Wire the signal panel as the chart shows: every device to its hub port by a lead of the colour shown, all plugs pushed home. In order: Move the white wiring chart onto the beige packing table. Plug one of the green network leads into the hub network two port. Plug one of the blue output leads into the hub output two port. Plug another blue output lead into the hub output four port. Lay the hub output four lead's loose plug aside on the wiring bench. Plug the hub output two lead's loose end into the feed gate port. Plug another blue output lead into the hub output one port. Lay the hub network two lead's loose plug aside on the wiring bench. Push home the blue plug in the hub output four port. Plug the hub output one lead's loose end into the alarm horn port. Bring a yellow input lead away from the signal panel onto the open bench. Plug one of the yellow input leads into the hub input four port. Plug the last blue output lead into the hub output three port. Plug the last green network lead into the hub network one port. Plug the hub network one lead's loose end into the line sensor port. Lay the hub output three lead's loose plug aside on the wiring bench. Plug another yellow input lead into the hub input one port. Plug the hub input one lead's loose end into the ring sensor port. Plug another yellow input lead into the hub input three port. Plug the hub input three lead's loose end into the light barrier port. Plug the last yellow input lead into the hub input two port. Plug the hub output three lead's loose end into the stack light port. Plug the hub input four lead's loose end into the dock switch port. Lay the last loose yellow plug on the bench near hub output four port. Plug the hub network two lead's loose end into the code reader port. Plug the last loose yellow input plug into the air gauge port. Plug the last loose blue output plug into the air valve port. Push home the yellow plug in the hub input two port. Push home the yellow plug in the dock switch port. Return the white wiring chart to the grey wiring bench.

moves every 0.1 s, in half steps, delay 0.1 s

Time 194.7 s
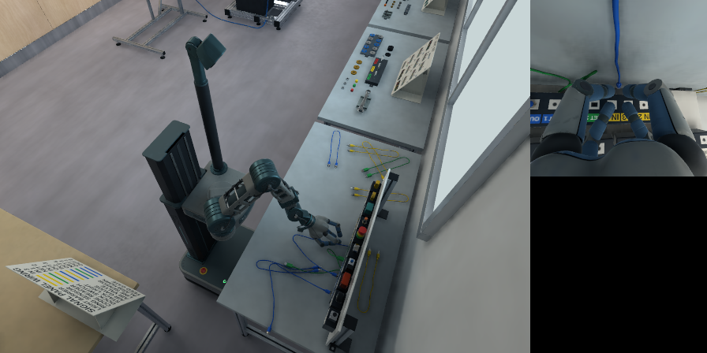C554 R575833406576562480560444558025t500478657i522500657m500522657r478500657e495729418

R504526501
R500518500
R500512500t500504500i496500500m500496500r504500500
R498510501
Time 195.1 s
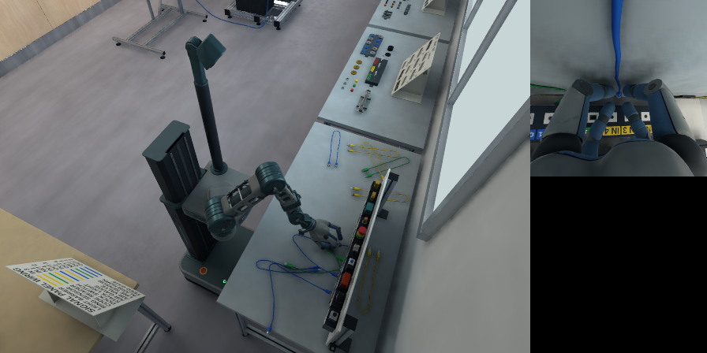C554 R576839405576562480560444558025t500478657i522500657m500522657r478500657e500734419

R494512500t500504500i496500500m500496500r504500500
R494512500t500504500i497500500m500496500r504500500
R494512500t500503501i497500501m500496500r504500500
Rt500502501m500496500r504500500
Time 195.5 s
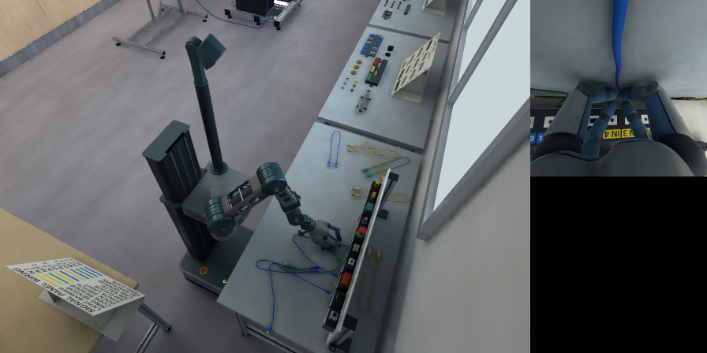C554 R576841405577561480559444558014t500485656i516500656m500518657r482500657e501735420

R497508503501498502500t500502501i499500502m500496500r504500500
R499506517501494502500t500502501i498500501m500496500r504500500
R501506535500488500500t500503501i498500501m500496500r504500500
R501506552500478500500t500503501i497500501m500495500r505500500
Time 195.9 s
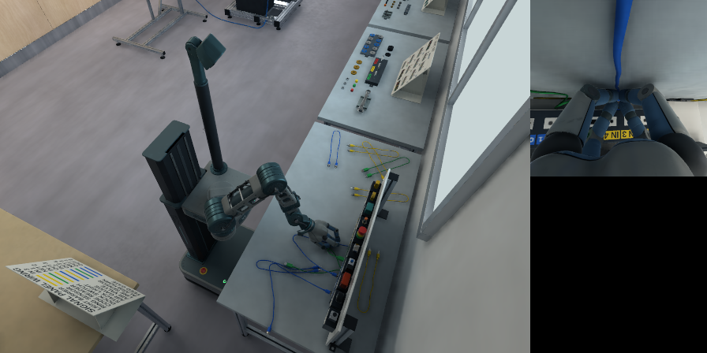C554 R575841406577562482559444559005t500489657i511500656m500513657r486500657e501735420

R498506558501470502500t500504500m500495500r506500500
R496508556501464502500t500506499i496500500m500494499r506500499
R493508555501460502500t500507499i494500500m500492499r508500499
R488508552503460501500t500508499m500491498r509500498
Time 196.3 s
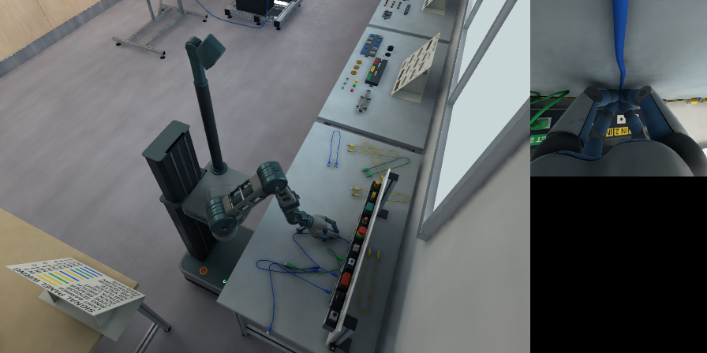C554 R575841418579561497546445570003t500490659i510500658m500512659r488500659e501734419

R486508553503460501500i492500499m500490498r510500498
R481508557501462504500t500508496i492500496m500490495r510500495
R480510559501462504500t500514493i484500491m500482490r518500490
R478508556501468504500t500519490i477500486m500475485r525500485
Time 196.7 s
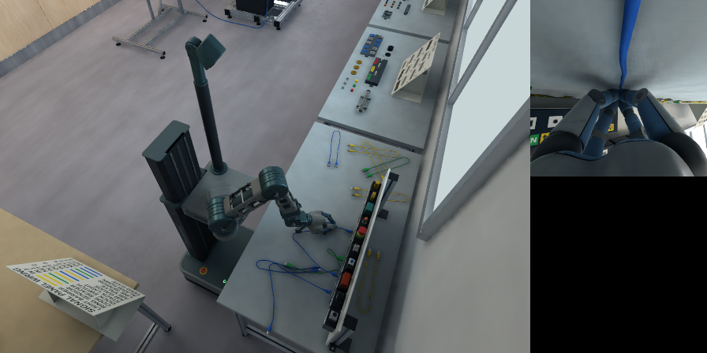C554 R573841429577561518525445579002t500491661i510500660m500511661r488500661e502732412

R480508547501476502500t500519489i475500485m500474484r527500484
R485504530501486502500t500511492i485500490m500484489r517500489
R494500513t500494497i503500496m500502495r498500495
R501490504t500484499i515500498m500515497r486500497
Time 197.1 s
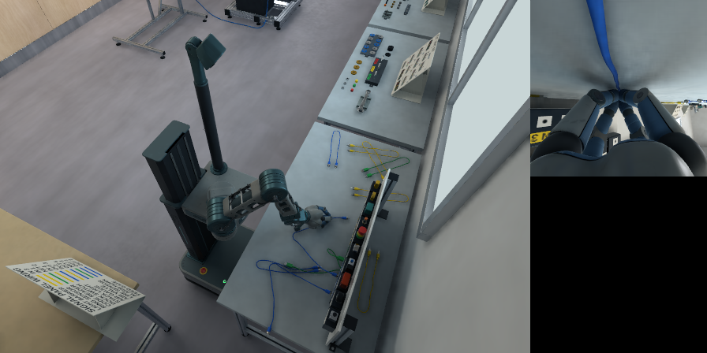C554 R569841438573561530512445583000t500491660i509500660m500510660r490500660e502733410

R506478500t500482500i516500499m500515499r485500499
R511466503t500487499r488500500
R517460507t500496499m500506500
R533456518i502500500
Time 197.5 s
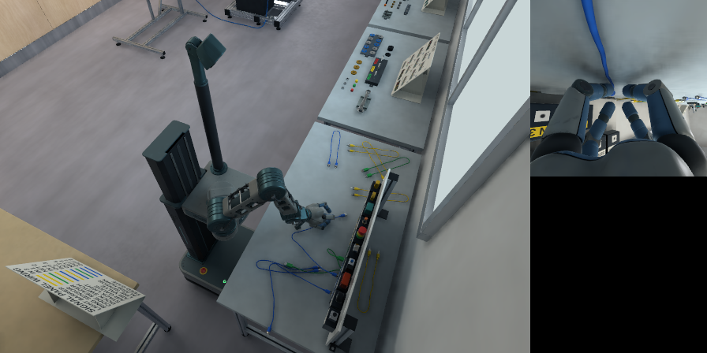C554 R570837439572562531512445582031t500474658i524500658m500524658r476500658e500730410

R549460526501498502500
R551474527496496508500
R545488521492494515500
R542496520491494518500
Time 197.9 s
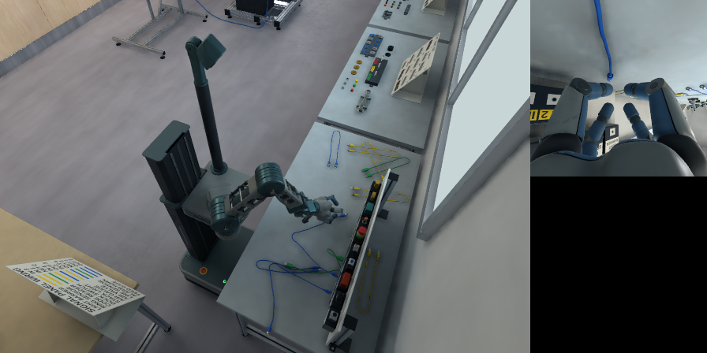C554 R579829443570564532512446583033t500474658i526500658m500526657r474500657e499725412

R538498519491494518500
R523498511
hold
R499500498500500500500
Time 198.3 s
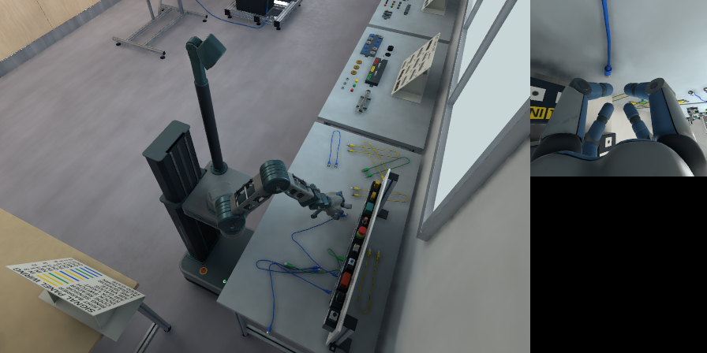C554 R586829447561573531514452586033t500474658i526500658m500526657r474500657e503725414

R500500500
hold
R502502499500502500500
R508514491504510492500
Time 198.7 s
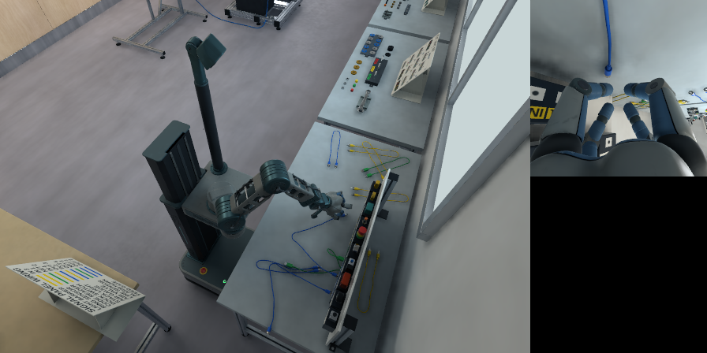C554 R586829447561573531514452586033t500474658i526500658m500526657r474500657e503725414

R512526485507520483500e512530511
R512532485510526478500
R509530489509526476500
R506530494505516484500
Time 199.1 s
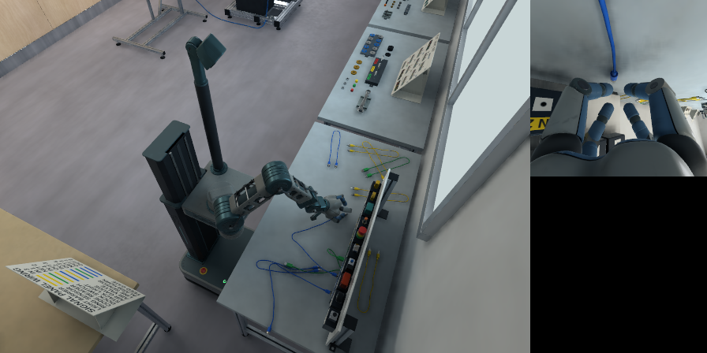C554 R589833444571565526520446582033t500474658i526500658m500526657r474500657e506730417

R503528497502508493500
R501520497
R500512500t500505500i495500500m500496500r505500500
R497506499
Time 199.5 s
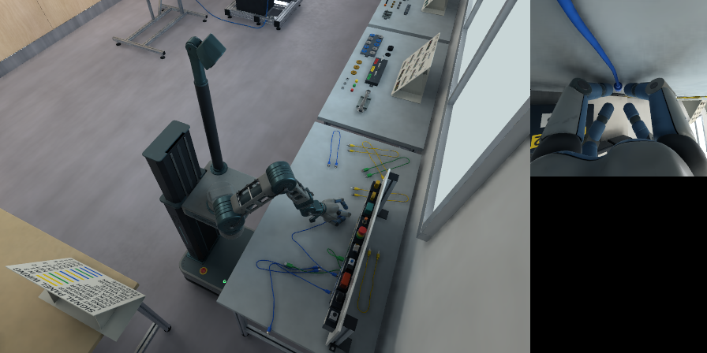C554 R590839443578559521522443579033t500474658i526500658m500526657r474500657e509735421

R497506499t500505500i495500500m500496500r505500500
R497506499t500505500i495500500m500496500r505500500
R497506499t500501500i499500500m500496500r504500500
R497506499i501500500m500496500
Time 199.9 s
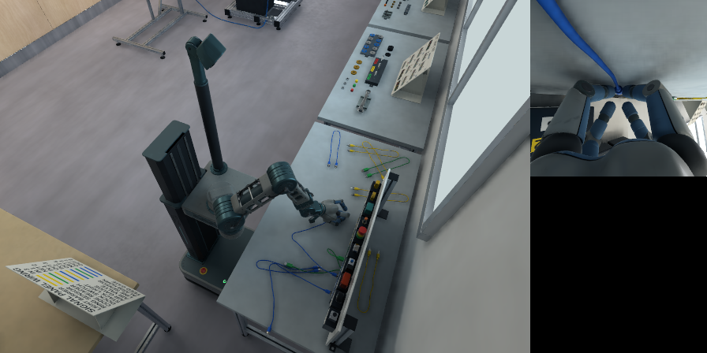C554 R590840443578559521522443579023t500480658i521500658m500522657r480500657e510736421

Rt500503498i495500497m500497498r503500498
Rt500506497i491500496m500495496r506500496
Rm500495497
Rr504500498
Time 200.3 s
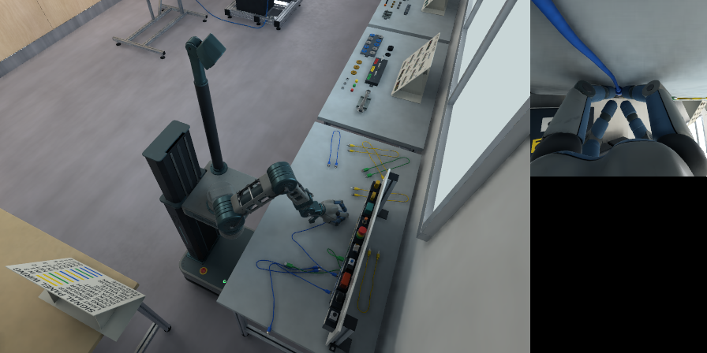C554 R589840443578559521522443579017t500481657i520500657m500517656r484500656e510736421

Rm500499500
hold
hold
R497496499
R497488499
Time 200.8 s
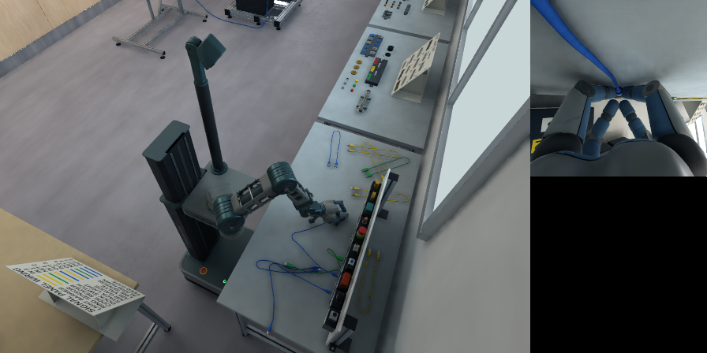C554 R589840443578559521522443579014t500481657i519500657m500514654r488500654e510736421

R497472497499502498500
R494460489501506496500
R484452472501516491500
R473446452502526487500
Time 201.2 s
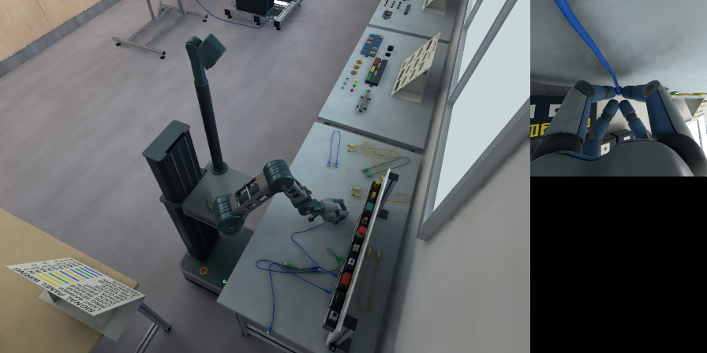C554 R588834441580557519524442578014t500481657i519500657m500514654r488500654e507732420

R462446437503530484500
R458452423501532483500e444488510
R457460415500534481500e444504510
R456466411500536481500
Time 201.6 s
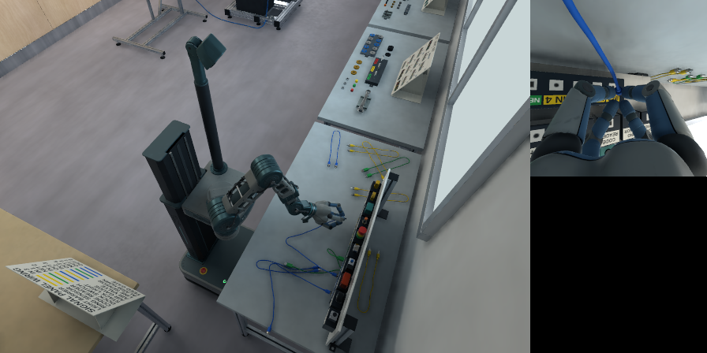C554 R580823426588548501533438571014t500481657i519500657m500514654r488500654e496727422

R455472410498534482500
R458476406496534482500
R462484405494536483500
R469494407494534483500
